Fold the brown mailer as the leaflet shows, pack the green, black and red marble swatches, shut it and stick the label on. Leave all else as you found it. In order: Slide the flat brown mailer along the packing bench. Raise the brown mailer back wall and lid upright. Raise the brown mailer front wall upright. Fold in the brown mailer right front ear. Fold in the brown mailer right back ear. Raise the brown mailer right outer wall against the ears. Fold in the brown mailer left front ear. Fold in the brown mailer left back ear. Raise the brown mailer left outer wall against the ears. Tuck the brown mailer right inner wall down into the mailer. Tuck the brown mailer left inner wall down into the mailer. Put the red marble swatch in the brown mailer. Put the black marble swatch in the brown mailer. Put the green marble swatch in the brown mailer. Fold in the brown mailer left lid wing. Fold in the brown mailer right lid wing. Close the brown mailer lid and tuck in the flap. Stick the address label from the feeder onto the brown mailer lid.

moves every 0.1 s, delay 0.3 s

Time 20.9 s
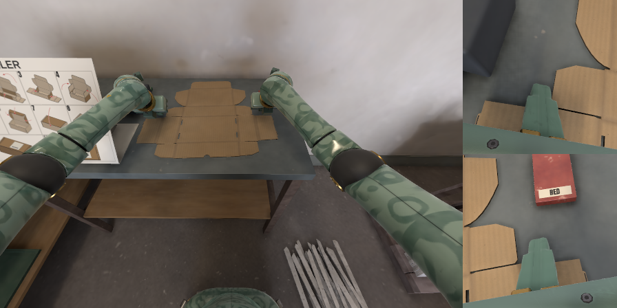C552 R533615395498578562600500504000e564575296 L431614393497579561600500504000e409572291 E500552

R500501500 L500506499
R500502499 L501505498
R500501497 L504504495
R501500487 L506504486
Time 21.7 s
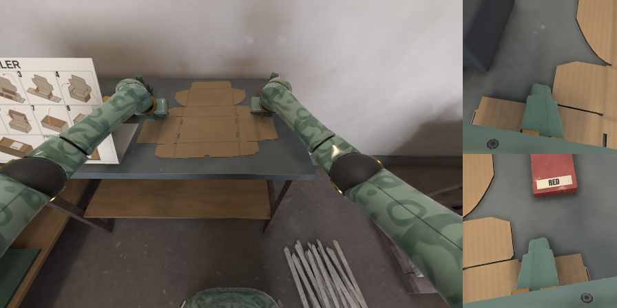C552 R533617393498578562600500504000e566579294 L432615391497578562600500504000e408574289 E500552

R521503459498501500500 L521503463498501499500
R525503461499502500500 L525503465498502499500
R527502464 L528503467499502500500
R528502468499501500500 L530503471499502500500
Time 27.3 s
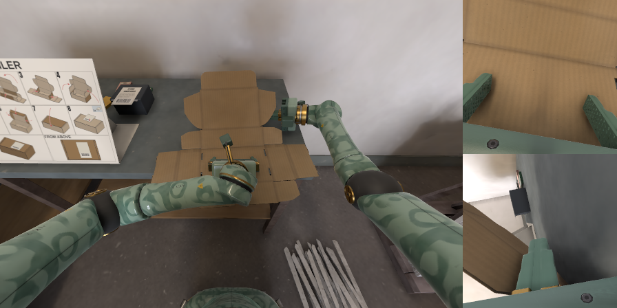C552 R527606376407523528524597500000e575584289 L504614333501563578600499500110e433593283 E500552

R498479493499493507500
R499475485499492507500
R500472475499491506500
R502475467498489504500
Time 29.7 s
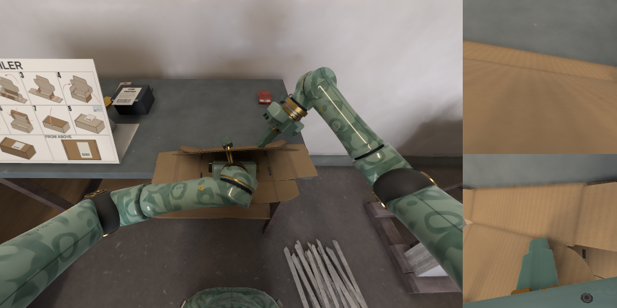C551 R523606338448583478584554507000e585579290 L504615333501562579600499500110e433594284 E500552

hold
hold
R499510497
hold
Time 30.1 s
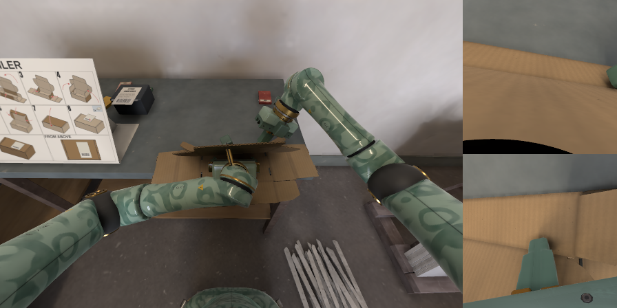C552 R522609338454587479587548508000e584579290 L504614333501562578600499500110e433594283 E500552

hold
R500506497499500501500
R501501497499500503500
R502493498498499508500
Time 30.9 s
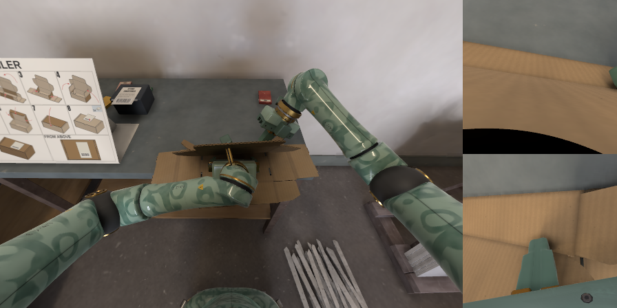C552 R523607338449584479585553507000e586580289 L504614333501562578600499500110e433594283 E500552

R507483509498499519500e498503498
R505485511498499518500
R504486514498500518500
R503488518498500518500
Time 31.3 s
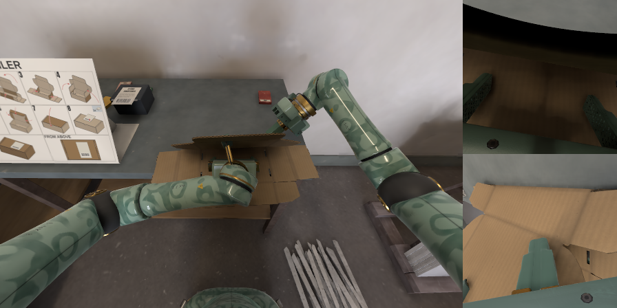C552 R527598340426564478564577506000e589582286 L504614333501563578600499500110e433593283 E500552

R502491521498500518500
R501494523499502517500
R501497525500505516500
R504501524501508513500 L502502496495498501500
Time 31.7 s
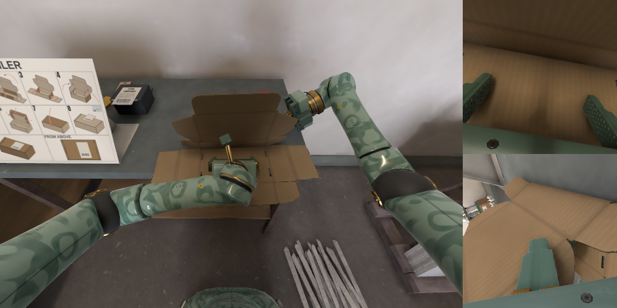C552 R528593346412540475540591504000e584579290 L504614333501563578600499500110e433593283 E500552

R508503524502513508500 L505491490491493501500e525509494
R522504519502513502500 L502486491488493501500
R540505511502508498500 L493491497485497499500
R549506504502506496500 L485498502483499498500
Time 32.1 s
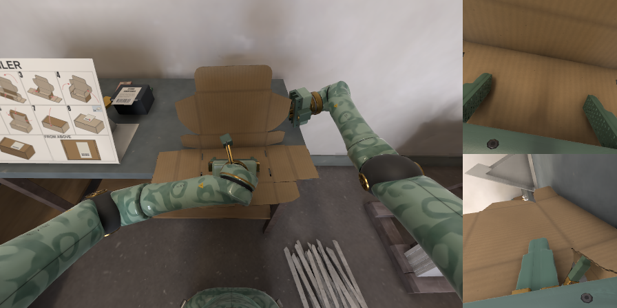C552 R530592357403519484519598502000e580576293 L504614332499566575600499503110e438595282 E500552

R549507499502505495500 L483500504482499499500
R538508489501504496500 L486499503484500499500
R520507477501504498500 L488499502487500499500e501497503
R509507468501504498500 L488499501488500499500e497492508
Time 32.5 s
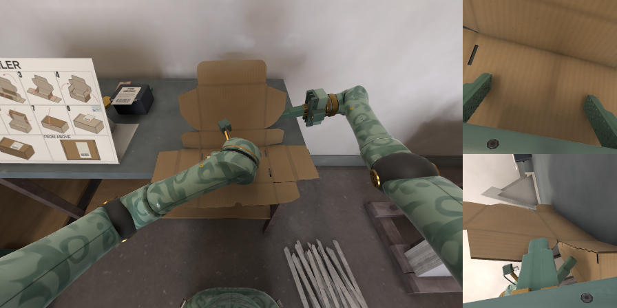C552 R547594361402522497522598502000e589574291 L500611332496582557600499508110e442597280 E500552

R505507459501503498500 L488498502486500499500e492486514
R502508453501503499500 L488499502484500498500e488480519
R497509449501504499500e515531444 L490504500483499498500e486480518
R492509447501504499500e509528443 L493510498483499498500e489483514
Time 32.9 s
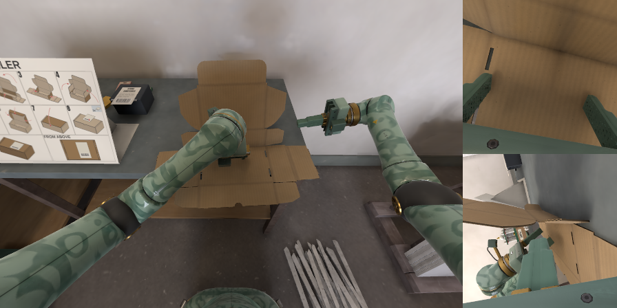C552 R556597352403526503526597502000e597585279 L495610333497591541600500508110e441596281 E500552

R490509447501503500500 L496512498489500499500e493491507
R489509446501503500500 L498512499e497499500
R488509447502504500500 L499510499e498503497
R486510448502504500500 L500510499500500500500e498504497
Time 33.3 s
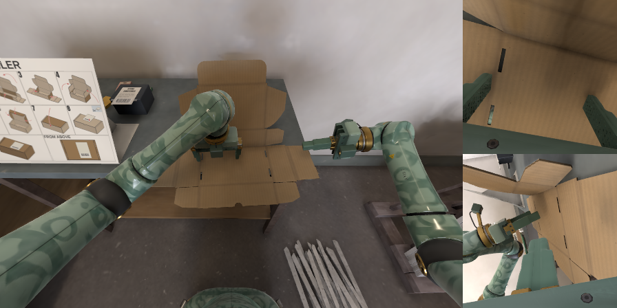C552 R554601328405529510530596502000e605600248 L491613333499599515600500508110e435587289 E500552

R480512453501505501500 L500508499e499503498
R472515458501507502500
R467517464502509503500
R466519469503510504500e444509447
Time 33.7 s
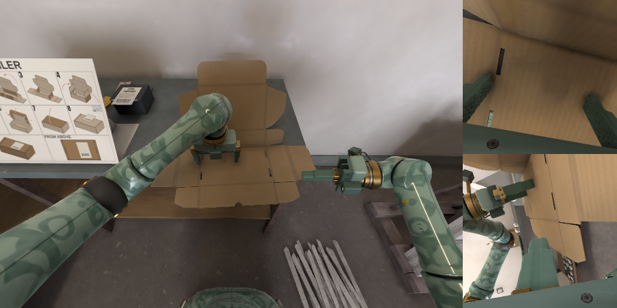C552 R548605305406530518531595503000e601607223 L491616334499599514600500508110e435587289 E500552

R471530483503510504500e439506460
R477541498502510503500e444504478
R481533512501506502500e460506500
R484514523
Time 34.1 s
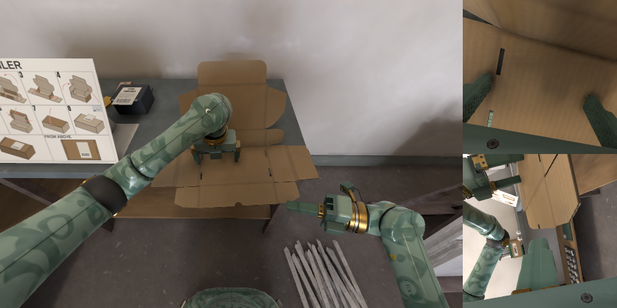C552 R534614290409524532526596503000e578610200 L491616334499599514600500508110e435587289 E500552

R489494521
R494478512
R497470507500499496500 L500508499
R497468509499496491500e521504523
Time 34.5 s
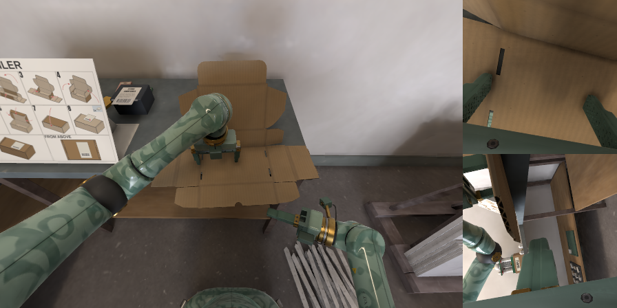C552 R526624296410521539524597503000e567613204 L491616334499599514600500508110e435587289 E500552

R497471514499494487500e529504538
R497474518499493485500e533501549
R497480517499494486500e528498548
R498487515499495490500e520496540
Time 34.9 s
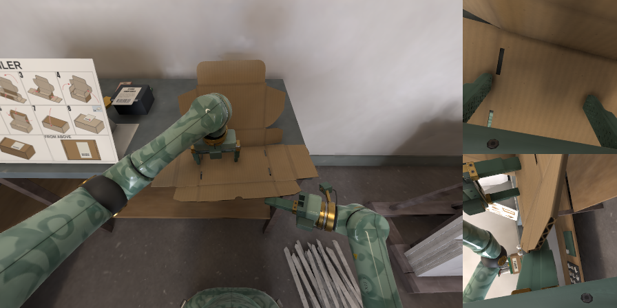C552 R525613300412530536533594503000e576615213 L490616334499599514600500508110e434587289 E500552

R499491513499496492500
R499492514499496492500
R497493519498495489500
R497496524496494486500
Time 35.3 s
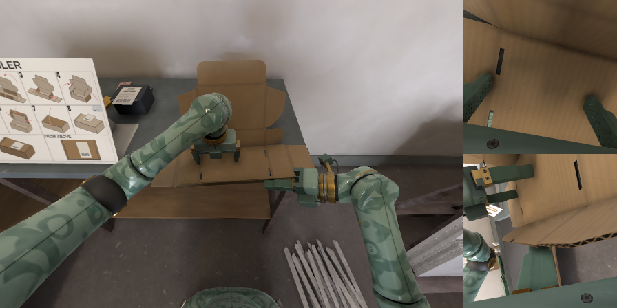C552 R525606307416548527550586504000e586613232 L490616334499599514600500508110e434587289 E500552

R499499523496495486500e509482548
R501502517498496489500
R500504514498497491500
R500504514498497491500
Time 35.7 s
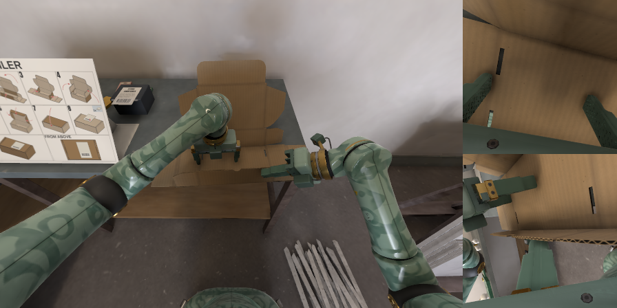C552 R524603315425563518565576505000e592606253 L491616334499599514600500508110e435587289 E500552

R500507514497496488500
R499512514496496485500
R499515512495496483500
R500517510494496483500e491484527
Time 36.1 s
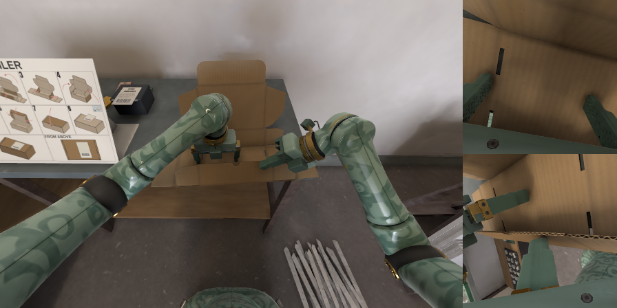C552 R523605320433573512574567506000e593602261 L490616334499599514600500508110e435587289 E500552

R500516508496497488500e490492516
hold
R501511505
hold
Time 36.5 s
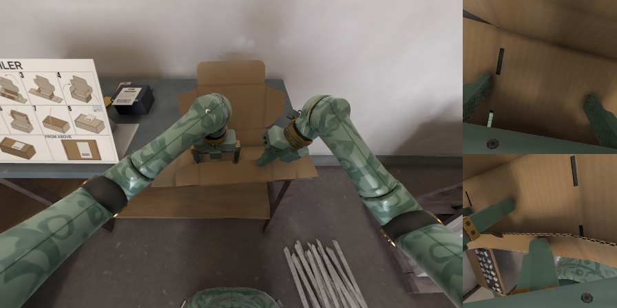C551 R523608324451587502587549507000e592593276 L490616334499599515600500508110e435587290 E500552

hold
hold
R500507502
R501498497500501501500
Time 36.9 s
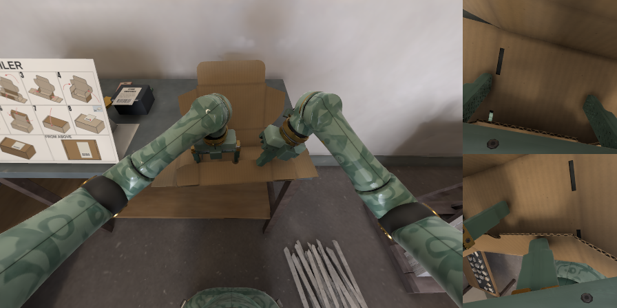C551 R523610325454589500589546508000e591592277 L490616334499599515600500508110e435587290 E500552

R501489491501501504500
R502487485503502509500
R504489481504503513500
R505494479504504514500e509522462
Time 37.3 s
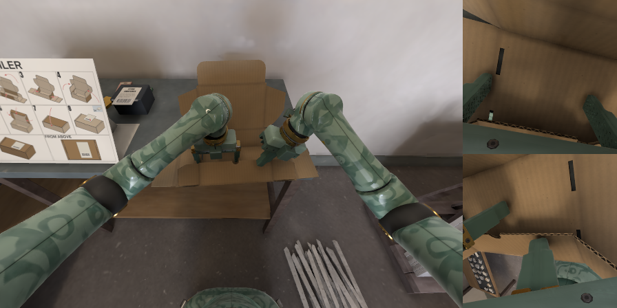C552 R523609324454589500588546508000e592592276 L491616334499599514600500508110e435587289 E500552

R506498480504504514500e505524458
R507501482504504514500e503522456
R508503483503504512500e502518456
R509506480502503507500e503512461
